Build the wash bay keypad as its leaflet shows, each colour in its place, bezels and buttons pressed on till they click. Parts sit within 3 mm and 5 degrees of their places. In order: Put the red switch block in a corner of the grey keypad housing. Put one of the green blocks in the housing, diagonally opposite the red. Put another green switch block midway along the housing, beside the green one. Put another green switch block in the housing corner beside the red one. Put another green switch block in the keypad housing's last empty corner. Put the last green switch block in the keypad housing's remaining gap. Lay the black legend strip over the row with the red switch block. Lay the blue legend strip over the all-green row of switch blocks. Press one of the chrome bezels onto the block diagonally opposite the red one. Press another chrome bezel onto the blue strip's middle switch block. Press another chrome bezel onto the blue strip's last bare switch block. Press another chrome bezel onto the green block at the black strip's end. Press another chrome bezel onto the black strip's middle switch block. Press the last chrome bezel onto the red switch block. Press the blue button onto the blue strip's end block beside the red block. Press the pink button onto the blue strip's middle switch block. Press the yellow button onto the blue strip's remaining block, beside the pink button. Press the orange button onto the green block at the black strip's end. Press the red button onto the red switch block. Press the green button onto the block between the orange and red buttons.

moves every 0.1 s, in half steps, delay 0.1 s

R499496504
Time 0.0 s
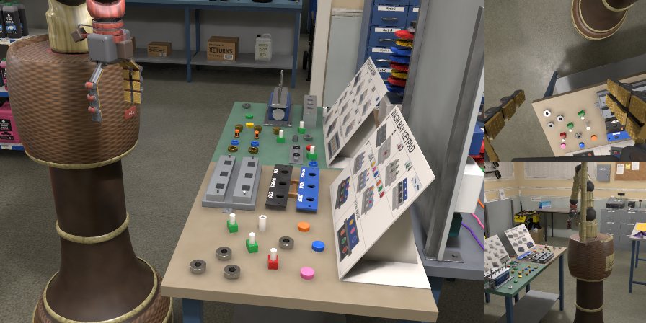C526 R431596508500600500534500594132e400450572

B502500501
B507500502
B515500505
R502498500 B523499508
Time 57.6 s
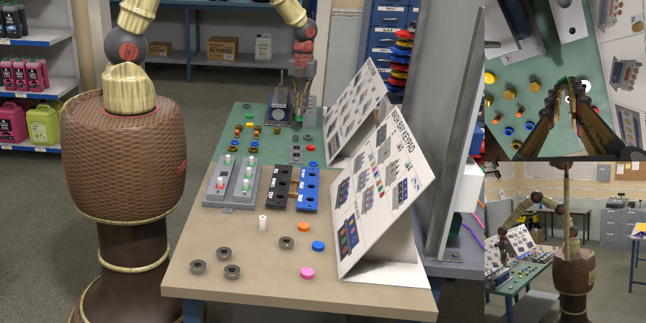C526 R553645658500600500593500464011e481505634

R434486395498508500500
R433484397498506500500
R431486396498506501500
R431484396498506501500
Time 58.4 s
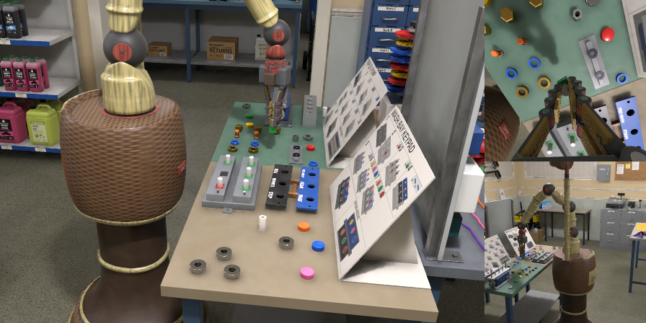C526 R527640617501600501589500455011e461490614

R432492394498506501500
R431494396498506501500
R433496397498506501500
R434498395498506501500
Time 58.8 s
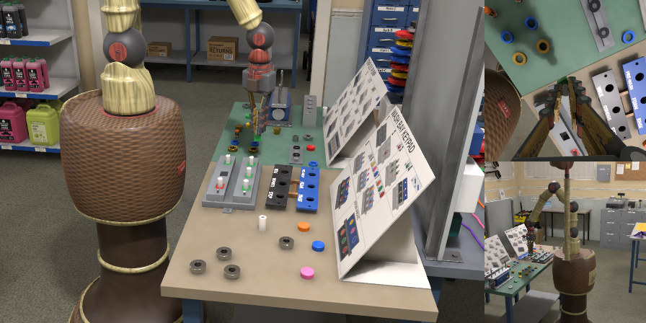C526 R514639596501600501587500451011e452487606

R432500394498506501500
R432502394498508501500
R433506397498508501500
R438512402498506501500
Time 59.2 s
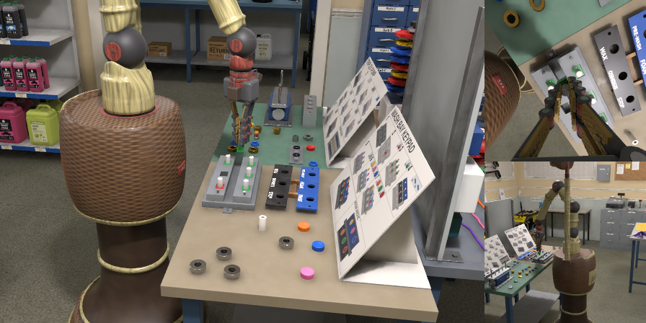C526 R500640576501600501584500446011e445485598

R443518414498506501500
R463530443
R482538473
R494530492
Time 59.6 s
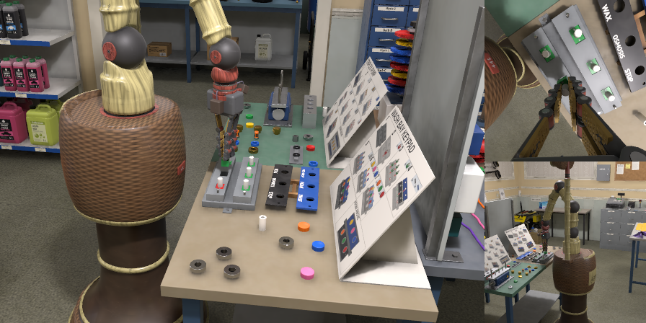C526 R491645561501600501583500444011e443486591

hold
hold
R498496501
hold
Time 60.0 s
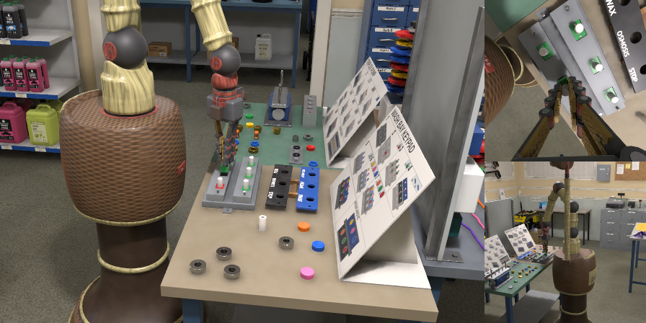C526 R491648561500600500583500444011e446488589

hold
hold
hold
R498498501
R500498502
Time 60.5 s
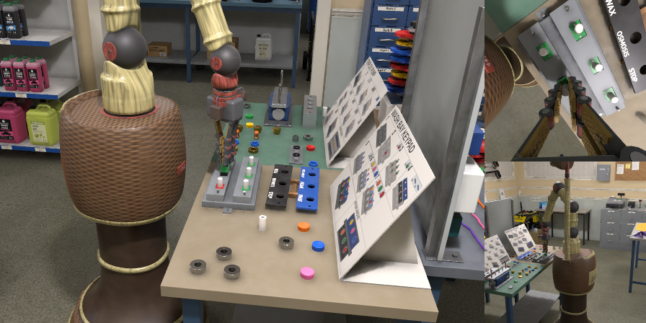C526 R491648561500600500583500444011e446488589

hold
hold
R498498500
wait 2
R496502501498502500500
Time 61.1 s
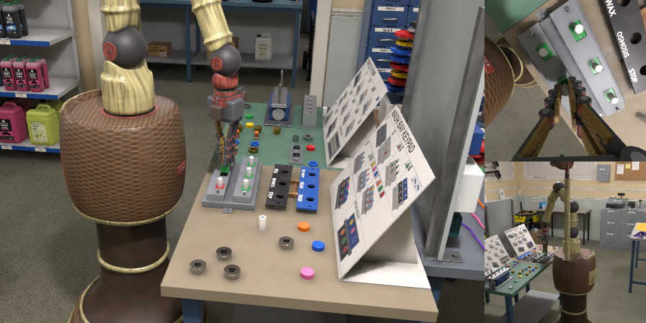C526 R491648561500600500583500444011e446489589

R496506501498506500500
R496510501
R496514499
R498520500
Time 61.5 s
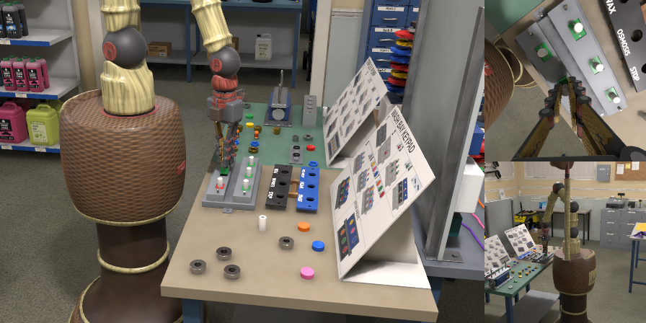C526 R491649561500600499581499442011e447489589

R498524500
R500530502
R500522502
R500510502500500498500
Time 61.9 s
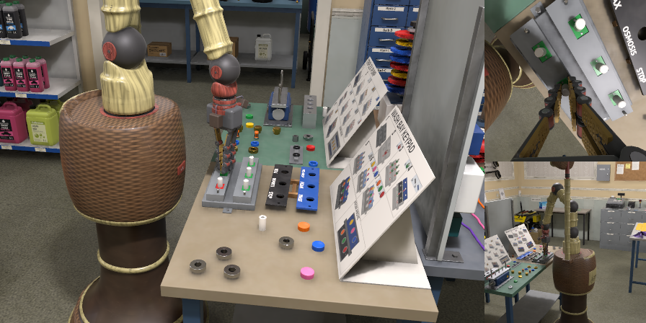C526 R491654560500600499581500442011e451492586

hold
hold
R500502502500500500519
hold
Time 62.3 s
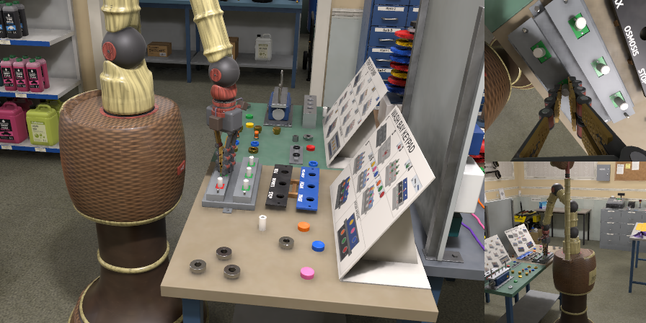C526 R491655560500600500581499442011e452493586

hold
hold
hold
R498500501
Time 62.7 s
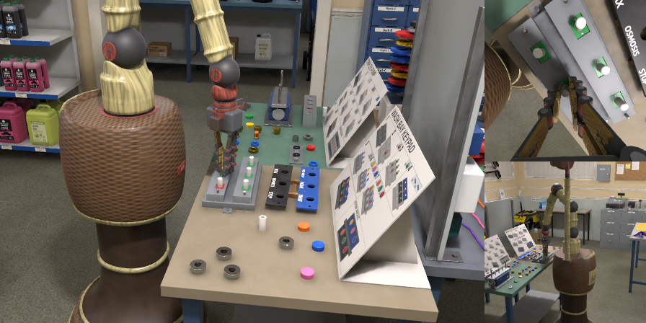C526 R491656560500600500581500442014e452493586

hold
hold
hold
hold
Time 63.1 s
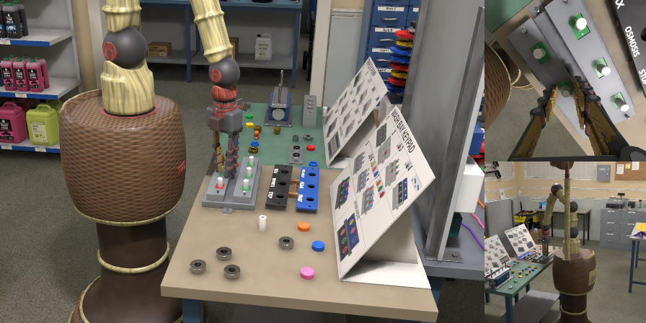C526 R491656561500600500581499442030e452493586

R498480500
R502462500500498500538
R519440497500494500500
R538438497500486500500
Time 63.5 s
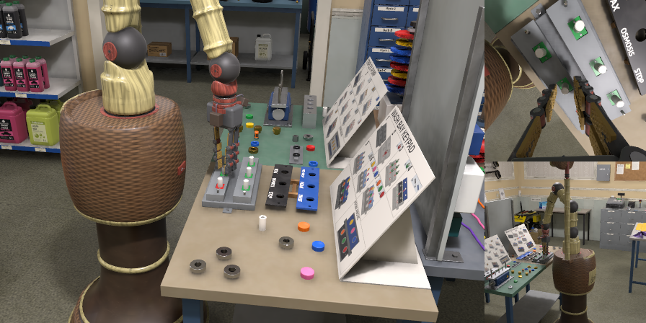C526 R491651561500600500582499442030e449491587

R574456492500476500500
R599488492500468500500
R614508489502464500500
R612514489502462500500
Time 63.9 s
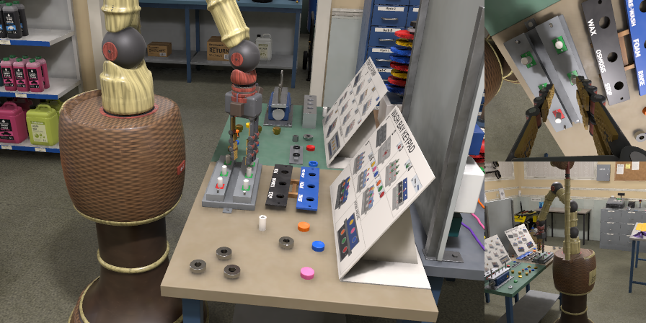C526 R507645559500600499590500457044e452490589

R599518490500464498500
R582524494500468498500
R561530497499476498500
R542530496499482498500
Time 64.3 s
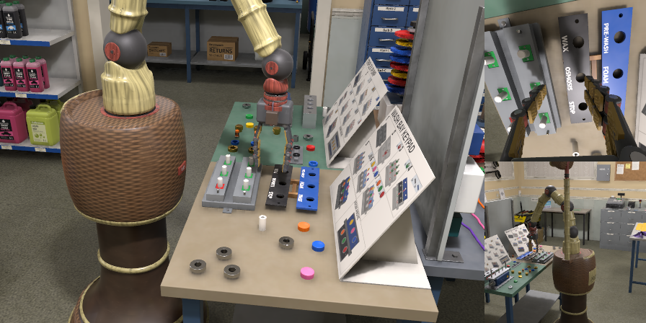C526 R526650558499600500598501480068e466497585

R519520499
hold
R498496500500500498500
hold
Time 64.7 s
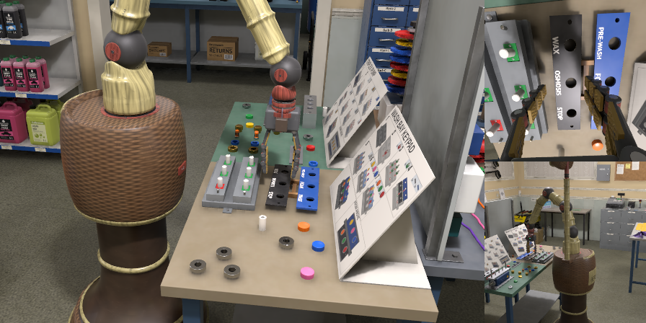C526 R530653557500600500599500485068e472501584

hold
R505518497
R509538496
R505550497
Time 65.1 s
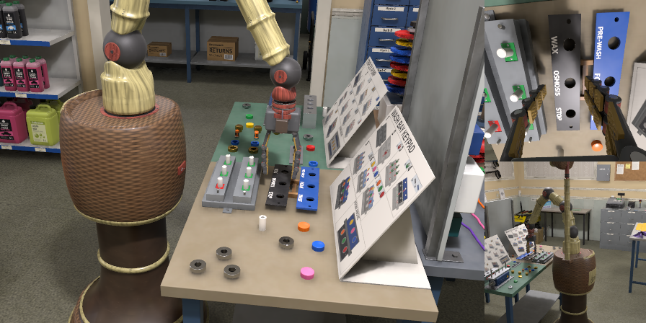C526 R531655557500600500599500485068e472502584

R502542500500502498460
R496524501500502498460
R496508501500500498460
hold
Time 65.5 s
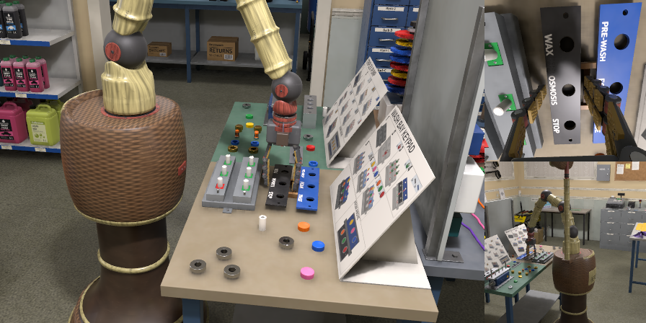C526 R532663557500600500599500485066e477507581

R498498500498500500460
R498496500498500500460
R498496500500500500490
R498498500500500500490
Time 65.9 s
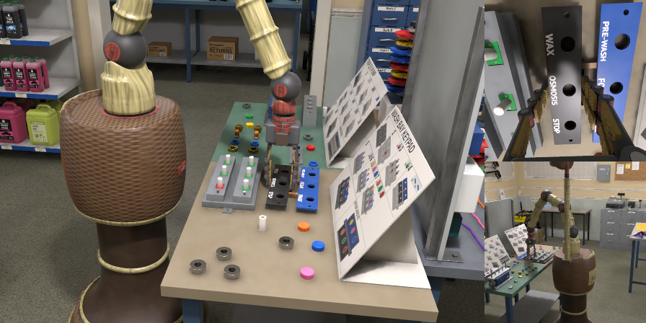C526 R532663557501600500599499485055e477507581

R500498500500500500490
hold
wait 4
R498482500
R496464501
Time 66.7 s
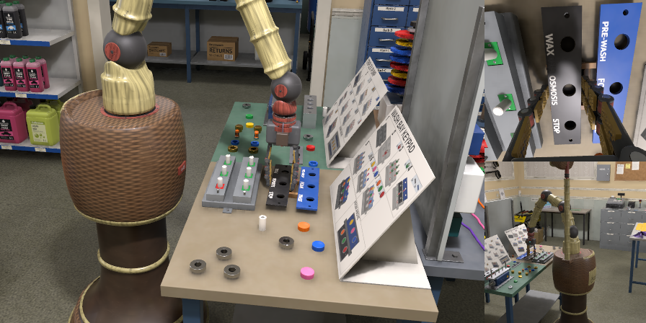C526 R532663557500600500599500485055e477507581

R494436500
R481420501
R456422503500498500500
R424440508
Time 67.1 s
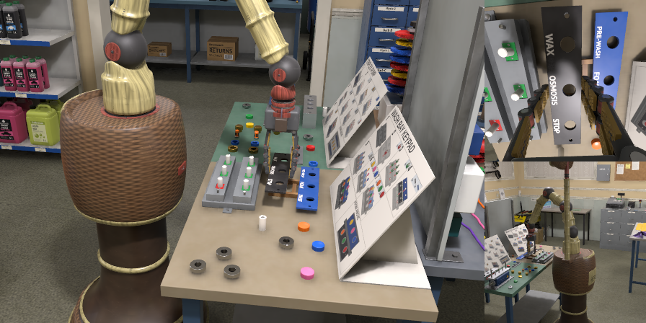C526 R529651557501600500599499485055e471501584

R403464509502496500500
R397480509
R393492508501496502500
R395494509500496502500
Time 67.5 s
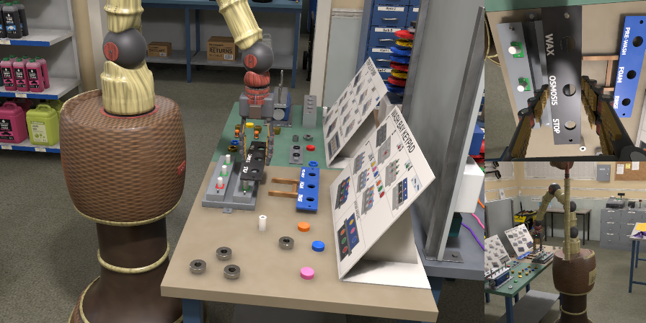C526 R511645559502600500599498487055e457492587

R399498510500496502500
R409504510
R436518509500498502500
R466528504
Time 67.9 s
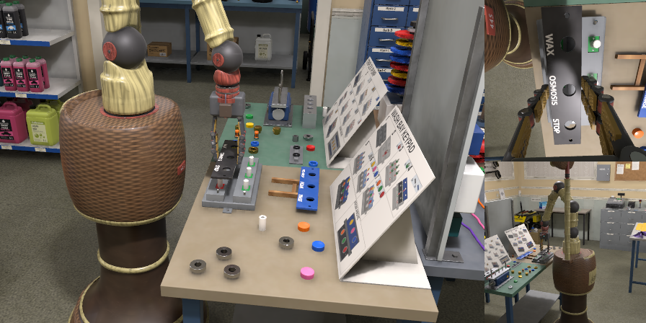C526 R492645561502600500599498490055e445488590

R487522501
hold
hold
hold
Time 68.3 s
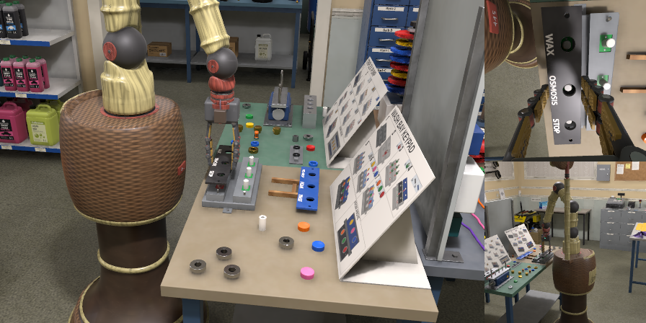C526 R489649561501600500600499490055e446489589

hold
hold
R500498500
hold
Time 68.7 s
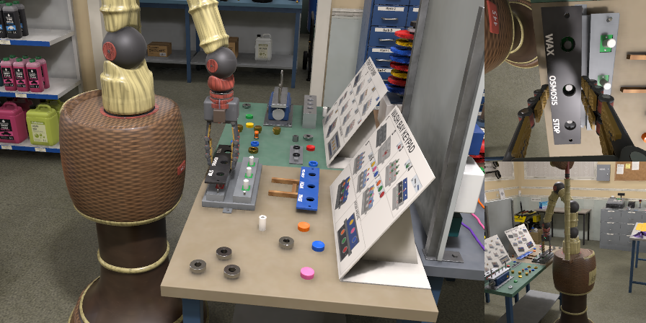C526 R489649561501600500600499490055e446489589

hold
R498502500
R498508501
R498516501
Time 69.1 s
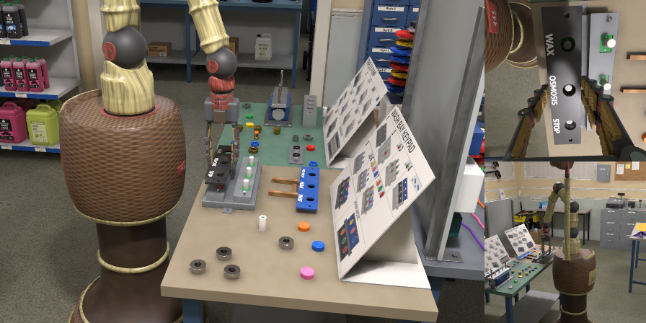C526 R489650561501600500600499490055e446489588

R498518501
R498518501
R498516500
R498518500
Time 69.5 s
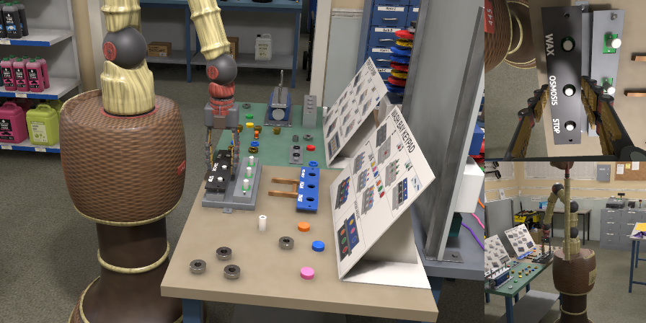C526 R489654561501600500600499490055e449491587

R498520501
R500516502
hold
hold
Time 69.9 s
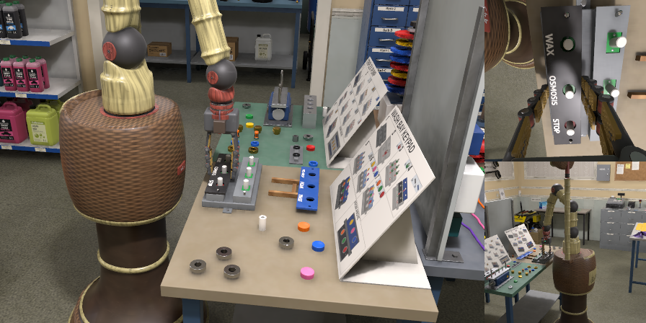C526 R489657561501600500600499490055e452493585

R500502502500500500510
R500502502500500500505
hold
hold
hold
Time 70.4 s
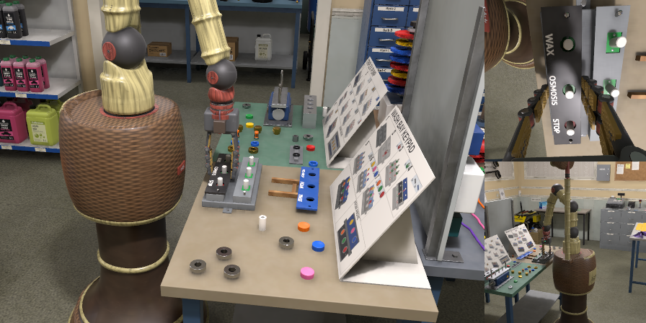C526 R489657561501600500600499490055e452493585

hold
hold
hold
hold
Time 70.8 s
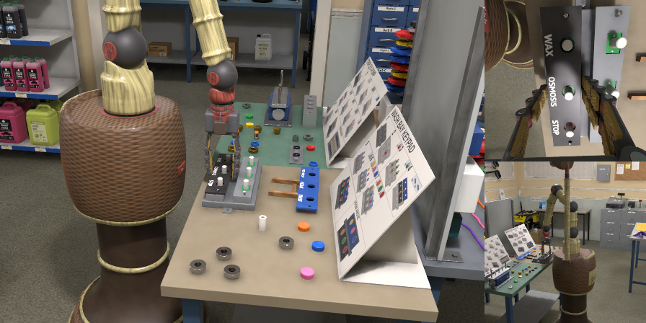C526 R489658561501600500600499490060e452494585

hold
hold
R498482500
R500462500500500500508
R515440498
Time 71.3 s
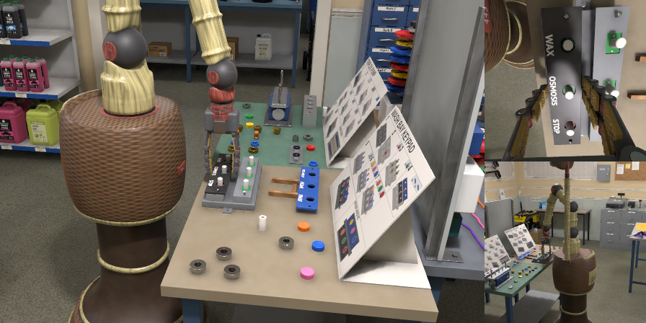C526 R489656561501600500600499490060e451493585

R532432498
R565450494
R591476490502502500500
R608498488502504500500
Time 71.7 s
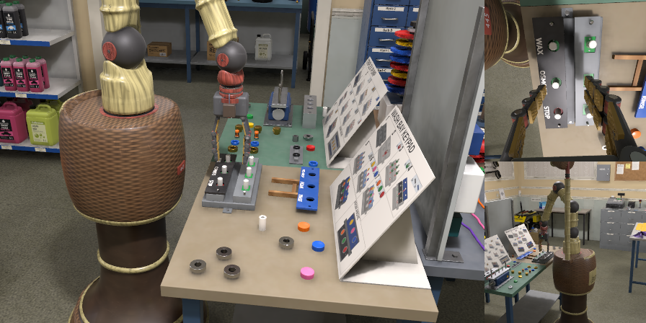C526 R498645560501600500599499490068e447488590

R611500486
R606502489500502500500
R604504489
R603512491500502498500
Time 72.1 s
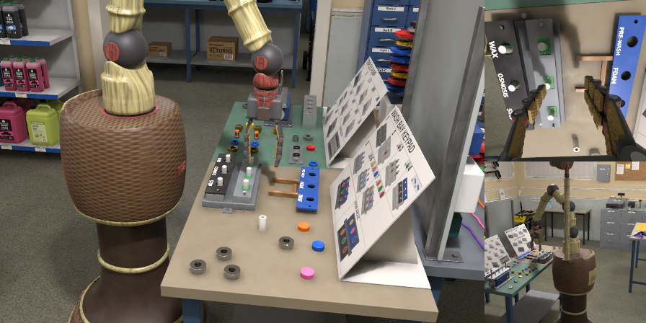C526 R520646558499600500599501488068e460494587

R606516489
R601522490499502498500
R591524490499502498500
R570522493
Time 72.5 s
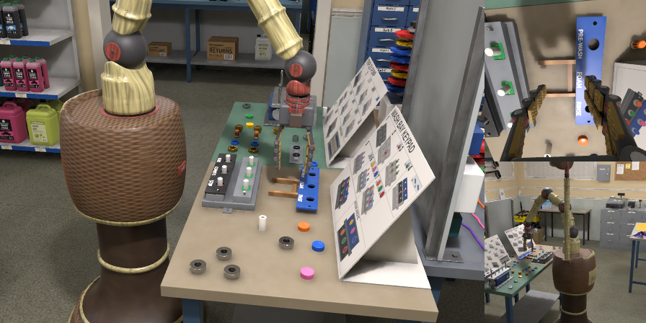C526 R541650556499600500599501487068e475502584

R549514494501502496500
R523506498
hold
hold
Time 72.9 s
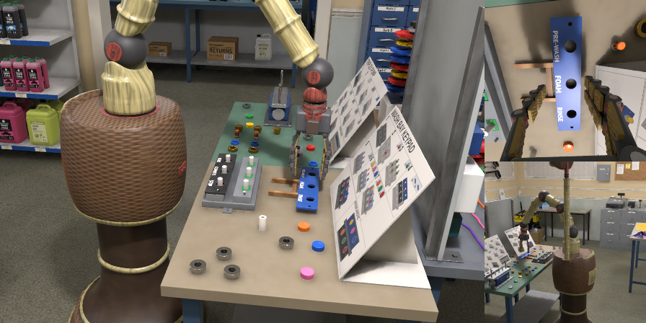C526 R551653555500600500599500486068e482509582

hold
hold
hold
R503518495
R508538492500502500500
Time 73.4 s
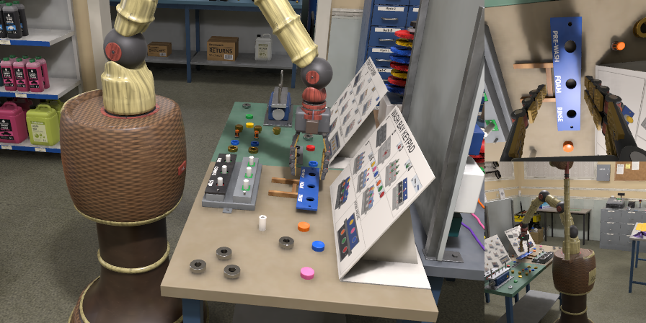C526 R551653555500600500599500486068e482509582

R506550493
R503542497500502500460
R498526500498500500460
R498508501499500498460
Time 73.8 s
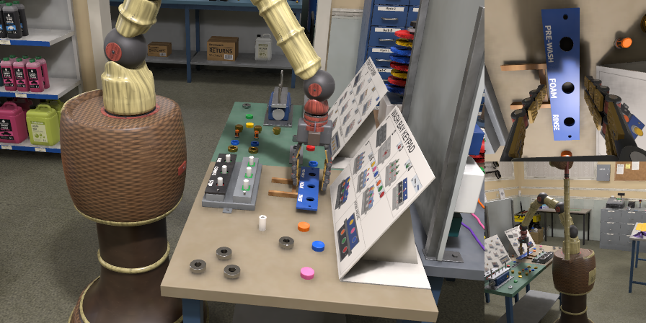C526 R552662553500600501599500485068e487514580

hold
R496496501500500500460
R498498500500500500460
R500498500500500500490
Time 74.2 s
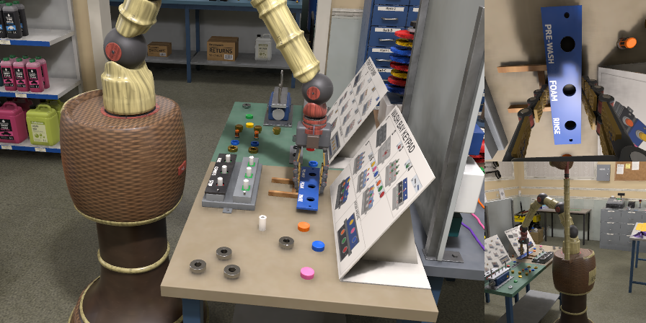C526 R552663554500600500599500485055e487515580

R498498500500500500490
R498498500500500500490
hold
hold
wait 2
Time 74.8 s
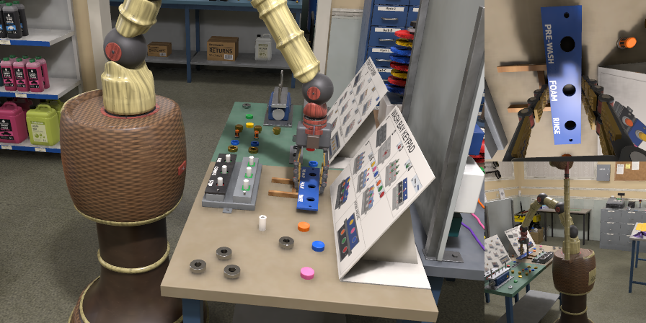C526 R552663554500600500599500485055e487515580

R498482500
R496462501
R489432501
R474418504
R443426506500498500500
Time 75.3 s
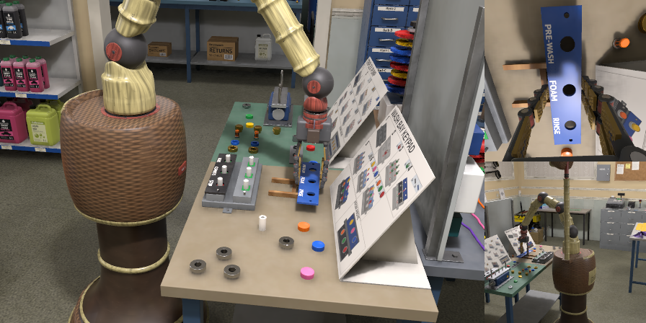C526 R551657554501600500599499485055e484511581

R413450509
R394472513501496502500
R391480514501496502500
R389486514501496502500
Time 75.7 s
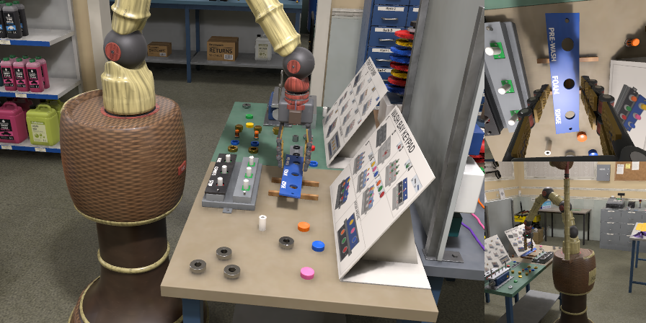C526 R537646555501600500599499486056e471500585

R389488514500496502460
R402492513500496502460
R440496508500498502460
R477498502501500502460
